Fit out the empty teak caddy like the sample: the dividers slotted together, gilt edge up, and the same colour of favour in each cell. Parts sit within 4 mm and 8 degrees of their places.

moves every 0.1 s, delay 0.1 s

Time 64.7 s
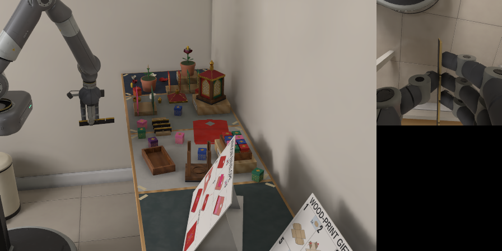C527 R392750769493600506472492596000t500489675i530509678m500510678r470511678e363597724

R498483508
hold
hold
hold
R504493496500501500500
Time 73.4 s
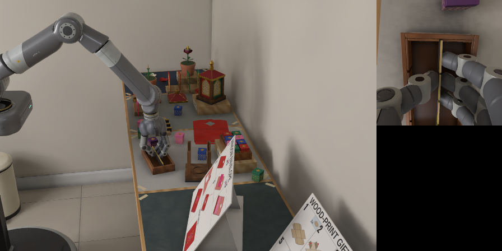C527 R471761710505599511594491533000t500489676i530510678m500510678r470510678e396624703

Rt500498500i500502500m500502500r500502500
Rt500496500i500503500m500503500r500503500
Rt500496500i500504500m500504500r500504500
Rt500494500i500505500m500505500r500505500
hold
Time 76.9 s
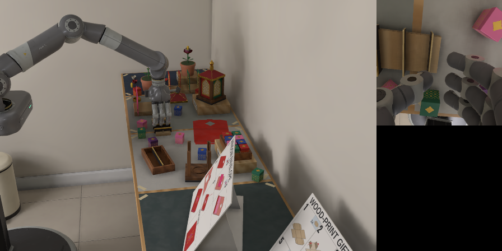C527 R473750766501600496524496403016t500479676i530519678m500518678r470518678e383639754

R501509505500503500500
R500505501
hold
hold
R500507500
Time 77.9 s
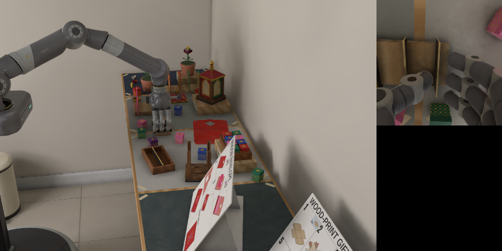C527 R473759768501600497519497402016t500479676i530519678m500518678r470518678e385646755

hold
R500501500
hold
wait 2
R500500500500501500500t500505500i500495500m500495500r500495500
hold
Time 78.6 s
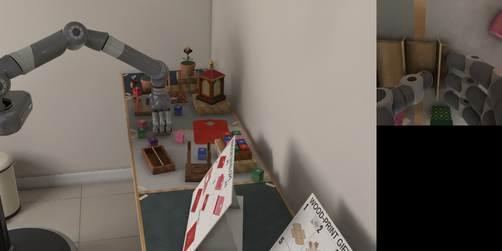C527 R473761768501600497519497402016t500479676i530518678m500518678r470518678e386647756

R500501500i500495500m500495500r500495500
R500501499499500501500t500505500i500495500m500495500r500495500
Rt500505500i500495500m500495500r500495500
R500501499500500500500i500495500m500495500r500495500
Rt500505500i500495500m500495500r500495500
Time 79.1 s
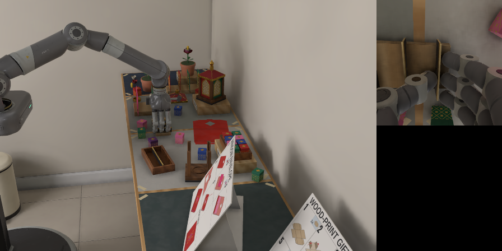C527 R473761768500600496518497402003t500485676i530511678m500511678r470511678e386648756

Rt500502499i500499499m500499499r500499499
Rt500507497i500498498m500498498r500498498
Rt500511494i500496497m500496497r500496497
hold
R500493499i500495498m500495498r500495498
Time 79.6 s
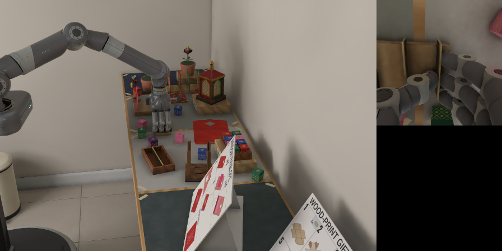C527 R473761768500600497518497402000t500488675i530509677m500509677r470509677e386648756

R500482498t500510496
R499474489499499500500
R498473474499498501500
R499479462498498501500
R499488453497497501500
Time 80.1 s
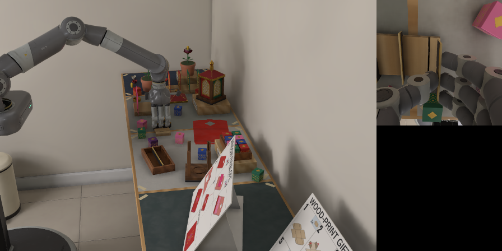C527 R473751763500600496520496402000t500488675i530509677m500509677r470509677e384640753

R498495451497496502500
R498498451497496502500
R498500449497496502500
R498500450497496502500
R498500452497496501500
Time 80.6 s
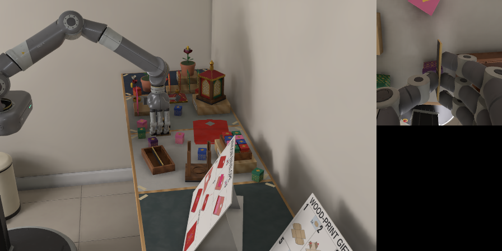C527 R473748735498600491527492404000t500488675i530509677m500509677r470509677e387633745

R498500455497496501500
R498500459497497501500
R499501464497497501500e505501491
R499503470e505503493
R499505477499499500500
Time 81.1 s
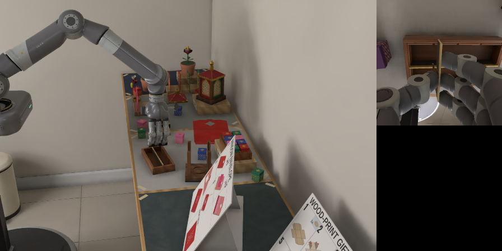C527 R472748711497599486534487407000t500488675i530509677m500509677r470509677e390630737

R499506484499499500500
R499507492
R500506497
hold
hold
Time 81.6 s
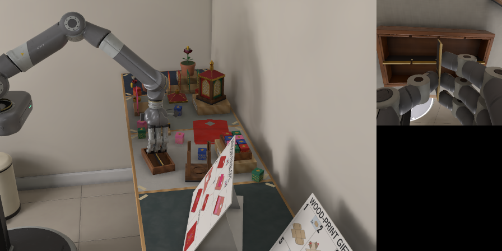C527 R472752703497599484535486407000t500488675i530509677m500509677r470509677e392632734

hold
R500501500499500500500
R501503499498500500500
R501504499
R500504500
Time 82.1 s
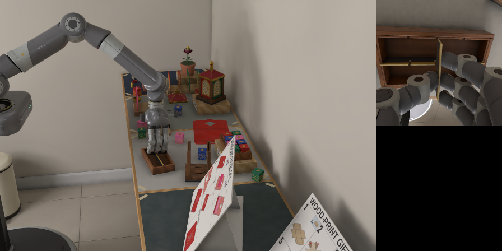C527 R472752703497598483535485408000t500488675i530509677m500509677r470509677e392633735

R500504500
R500505500
R501504500
R501502500
R500502500501500498500
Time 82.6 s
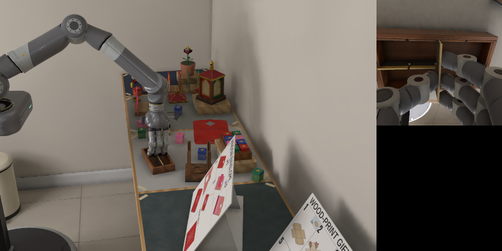C527 R472755703497598483535485408000t500488675i530509677m500509677r470509677e393634735

R499504500501500497500
R498506499502500496500
R498507500502500495500
R498504499501500496500
hold
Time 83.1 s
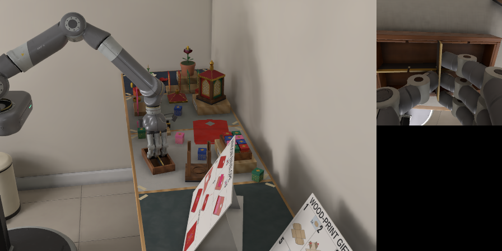C527 R471758703504599485534485407000t500488675i530509677m500509677r470509677e392632735

hold
hold
R500499500t500507497i500497499m500496499r500496499
R500498500t500502499i500499500m500499500r500499500
Rt500499500i500501500m500501500r500501500
Rt500498500i500502500m500502500r500502500
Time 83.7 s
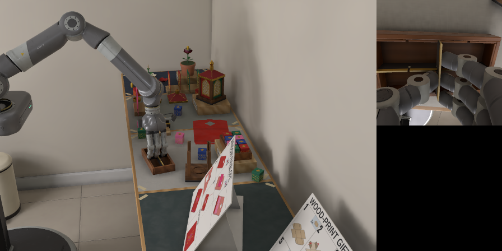C527 R472757703504599485534485407000t500487675i530509678m500509678r470509678e391631735

Rt500497500i500503500m500503500r500503500
Rt500496500i500504500m500504500r500504500
Ri500504500m500504500r500504500
Rt500497500i500504500m500504500r500504500
hold
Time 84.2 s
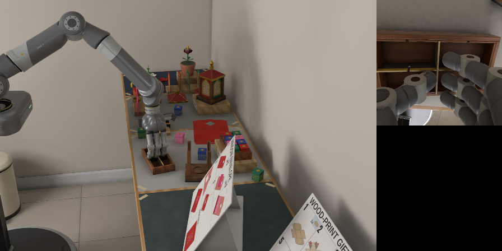C527 R472757703504599485534485407007t500484675i530513678m500513678r470514678e391631735

R500497500t500497500i500504500m500504500r500504500
R500488503
R500480509
R500480523501501501500t500498500
R500484537501502501500
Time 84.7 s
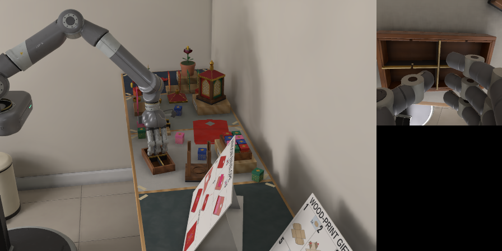C527 R471751706504599486534485407015t500480675i530518678m500518678r470518678e388628736

R501491545501503501500
R501496549502503501500
R501499549503503500500
R501500549503503500500
R500500549502503500500
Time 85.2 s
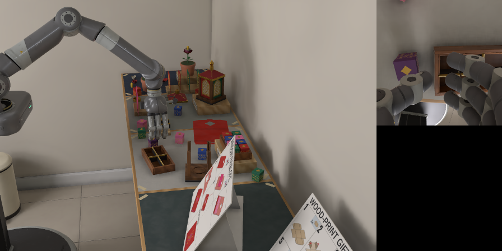C527 R472747732503599489529489405016t500479675i530518678m500518678r470519678e384630746

R500501549502503501500
R501500549503503501500
R501500548503503500500
R500500545503503500500
R500501542503503500500
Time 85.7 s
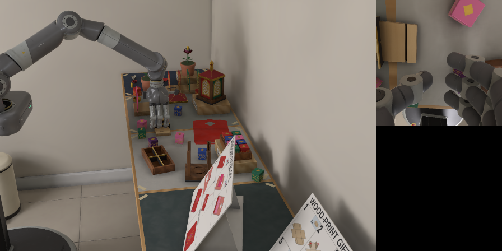C527 R472748757501600493524493403016t500479675i530518678m500518678r470519678e382636753

R501503536502502500500
R501505531502502500500
R501507525
R500508518
R500508510
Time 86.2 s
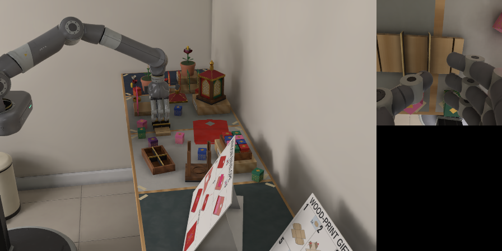C527 R471750776500600496519496402016t500479675i530518678m500518678r470519678e382643758

R500508503
hold
R500501500
hold
R500500500
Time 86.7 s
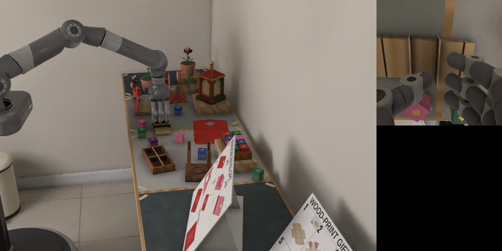C527 R471753779501600496520496402016t500479675i530518678m500518678r470519678e383646758

R500501499500501500500
R499507499
R499513500
R499515500501500500500
R500513500
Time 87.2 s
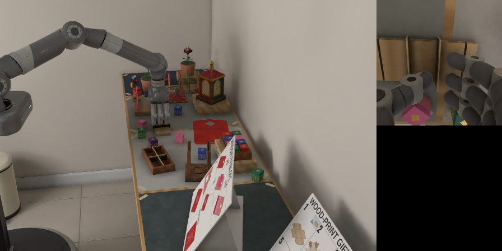C527 R471757779500600496519496402016t500479675i530518678m500518678r470519678e383648759

R500509499
R500506500
R500503500
hold
hold
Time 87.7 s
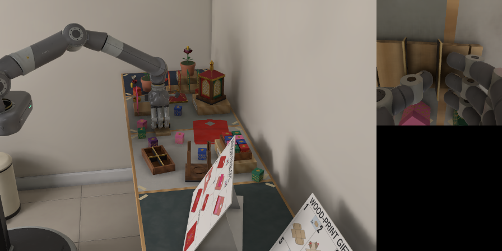C527 R471761779501600497519497402016t500479675i530518678m500518678r470519678e384650759

R500500500t500504500i500496500m500496500r500496500
R500501500
R500501499t500504500i500496500m500496500r500496500
R500501499499500500500t500504500i500496500m500495500r500496500
Rt500504500i500496500r500496500
Rt500504500i500496500m500495500r500496500
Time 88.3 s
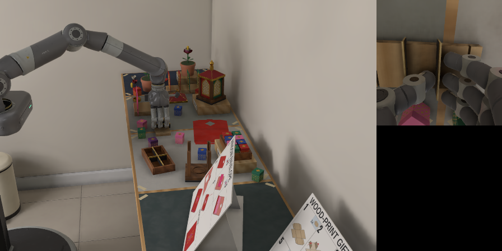C527 R471761779501600497519497402008t500483675i530514678m500514678r470514678e384650759

Rt500504500i500496500m500495500r500495500
Rt500504500i500496500m500495500r500496500
Rt500499500i500499500m500499500r500499500
R500501499t500502499m500499499
R500495499t500507497i500498499m500497498r500498499
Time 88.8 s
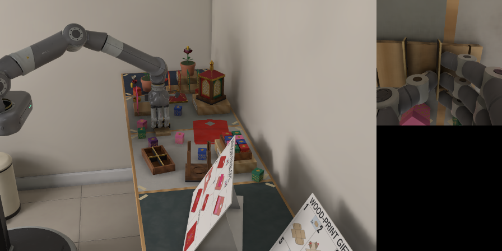C527 R471761779501600496519496402000t500486676i530509678m500509679r470509678e384650759

R500484498t500511495i500495497m500495497r500495497
R499474490i500496498m500495498e495483499
R498472475499499500500t500510496i500495498m500494498r500495498
R498479461498497501500
R498488453497496502500
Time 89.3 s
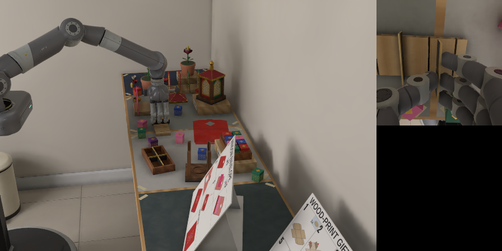C527 R471750771501600495520495402000t500488675i530509677m500508678r470509677e382640756

R497495450497496502500
R497498450497496502500
R497499449497496502500
R497500449497496502500
R497500451497496501500
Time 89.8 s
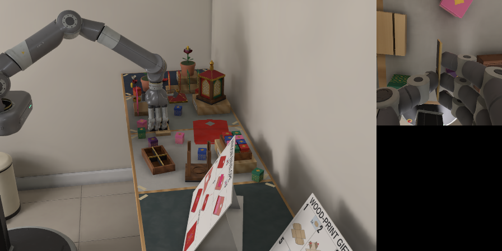C527 R470748743498600490528491404000t500488675i530509677m500508678r470509677e384632747

R497500453497496501500
R498500458497497501500
R498501463497497501500
R498503469
R499504476499499500500
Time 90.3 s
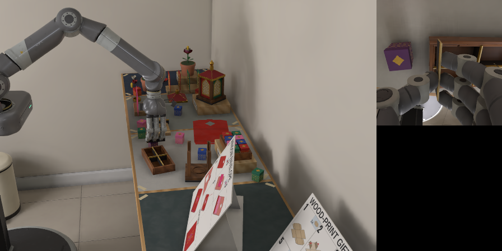C527 R469748721497599486534488407000t500488675i530509677m500508678r470509677e386629741

R499506482499499500500
R499507491
R500506496e502506504
R500503499499500500500e500504504
Re500501501
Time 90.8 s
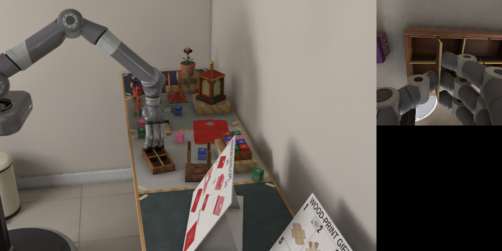C527 R468752712497599485535487407000t500488675i530509677m500508678r470509677e388630739

hold
hold
R500501500
R500503500499500500500
R500504500
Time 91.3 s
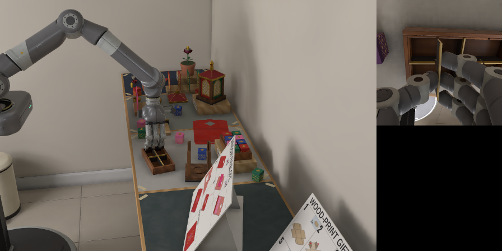C527 R468752712497599484536486408000t500488675i530509677m500508678r470509677e388630739

R500504500
R500504500
R500505500
R501504501
R501503500500500499500
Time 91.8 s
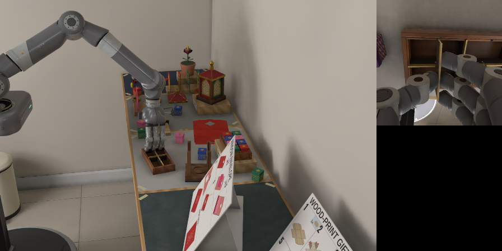C527 R468754712497599483536485408000t500488675i530509677m500508678r470509677e389632740

R500503499501500498500
R499504500501500497500
R498505500502500495500
R498506499502500495500
R499503499501500497500
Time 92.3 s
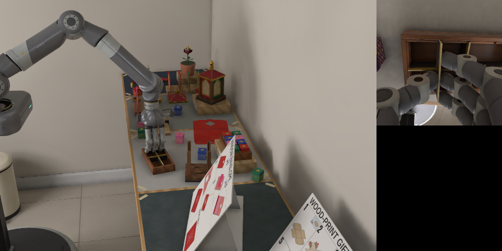C527 R468757712502599485535485407000t500488675i530509677m500508678r470509677e388631740

hold
hold
hold
R499500499t500505498i500498499m500497499r500498499
R499499500t500501500i500499500m500499500r500499500
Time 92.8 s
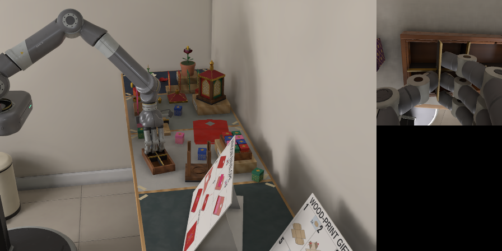C527 R468758712505599486535485407000t500488675i530509677m500509678r470509677e388630739

R500499500t500498500i500502500m500502500r500502500
Rt500497500i500503500m500503500r500503500
Rt500496500i500504500m500504500r500504500
Rt500496500i500504500m500504500r500504500
Ri500504500m500505500r500504500
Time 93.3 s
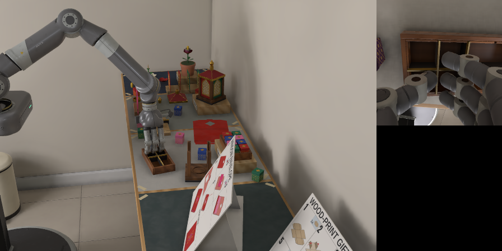C527 R468757712505599486535485407005t500484675i530512678m500512678r470512678e388629739

R500499500i500503500r500503500
Rt500499500r500503500
R500499500t500499500i500502500
Rm500501500
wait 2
R500489503t500498500i500502500m500502500r500502500
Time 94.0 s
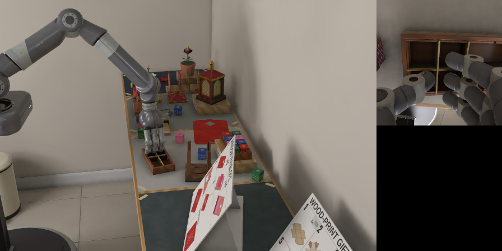C527 R468757712505599486535485407012t500482675i530517678m500517678r470517678e388629739

R500479508
R500478522501501500500
R501484536501502500500
R502491546501503501500
R502496549502503501500
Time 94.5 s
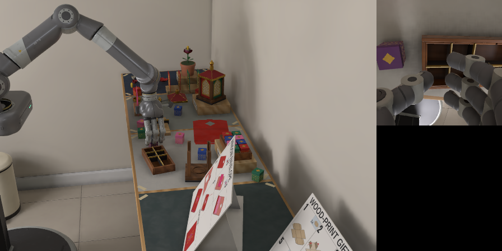C527 R468749722505599487533486407015t500480675i530519678m500518678r470518678e383626743

R502499549502503501500
R501500549502503501500
R501500550503503500500
R502500549503503500500
R502500549503503501500
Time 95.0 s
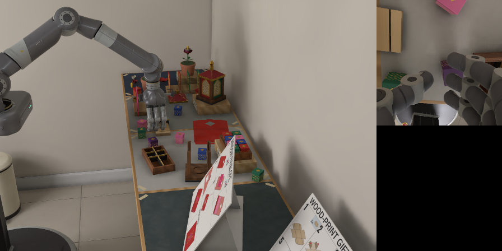C527 R469747750503599490527490404016t500480675i530519678m500518678r470519678e380631752

R501501548503504501500
R501501547503503500500
R501501543502503500500
R502502538502503500500
R502504532502502500500
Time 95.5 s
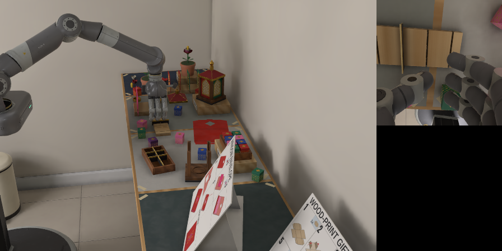C527 R469748776501600494521494402016t500480675i530519678m500518678r470519678e380641759

R501506525
R500508519
R500509511501500500500
R501509504
hold
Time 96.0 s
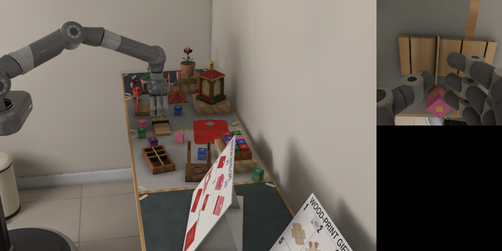C527 R469752789500600496519496402016t500480675i530519678m500518678r470519678e381649761

R500501500
hold
hold
R499507500e498504503
R498514500501501499500e499506505
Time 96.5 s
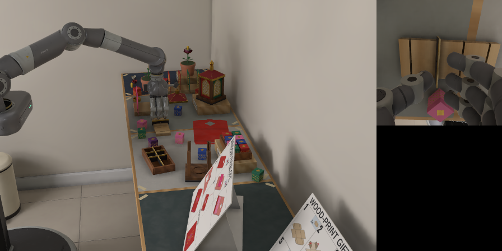C527 R469753790500600496519496402016t500480675i530519678m500518678r470519678e382650761

R499515499
R500512499
R500509499
R500507500
hold
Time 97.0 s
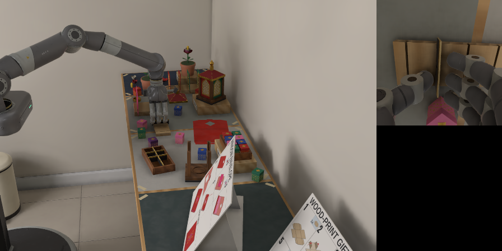C527 R469760790501600497519497402016t500480675i530519678m500518678r470519678e382653763

hold
hold
hold
Rt500503500i500497500m500496500r500497500
R500501499500500501500t500504500i500496500m500495500r500496500
Rm500495500
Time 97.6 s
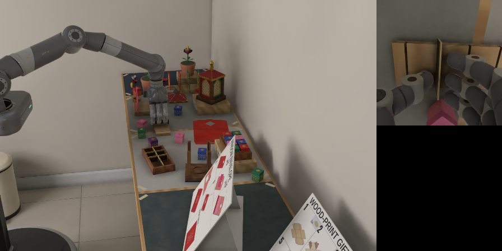C527 R469761790501600497519497402015t500480675i530518678m500518678r470518678e382653763

R501501499t500504500i500496500m500495500r500496500
Rt500504500i500496500m500495500r500496500
Rt500504501i500496501m500495500r500496501
Rt500504500i500496500m500495499r500496500
R500501500499500500500t500505500i500495500m500496500r500495500
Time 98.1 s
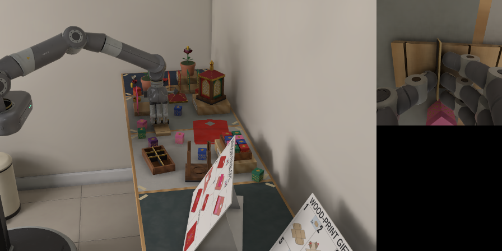C527 R469761789500600497519497402001t500486676i530512678m500510678r470512678e382654762

Rt500502499i500499499m500498499r500499499
Rt500506497i500498499m500496498r500498499
R500499499t500510495i500496498m500494497r500496498
R500488498
R501476494t500510495i500495498m500493497r500495498
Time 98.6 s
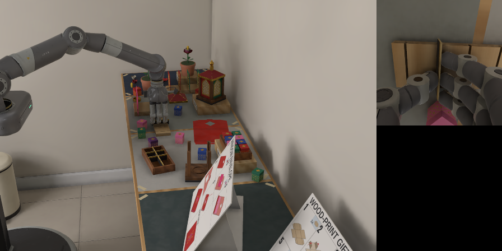C527 R469760789500600496519496402000t500488675i530509678m500509678r470509678e382653762

R501472479500499500500t500510496
R502476463499498501500
R502484453498498501500
R502492449498498501500
R503497447498497502500
